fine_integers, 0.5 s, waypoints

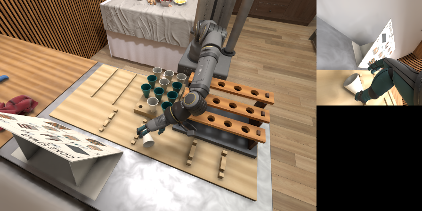R 680 -49 94, 0 -30 -95, 62 -75 23, 64, tips 12 1 104, 18 78 105, 3 78 105. Base. Camera 955 96 636, -59 -24 -77, -39 92 1
67984,-4872,9355,26931,9402,-1374,6445,1225,59,10419,1799,7751,10536,331,7778,10514,0,0,0

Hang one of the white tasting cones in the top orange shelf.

68963,-5657,6722,26929,8970,-1289,6441,1234,11,10422,1795,7769,10535,337,7747,10514,4,3,-1
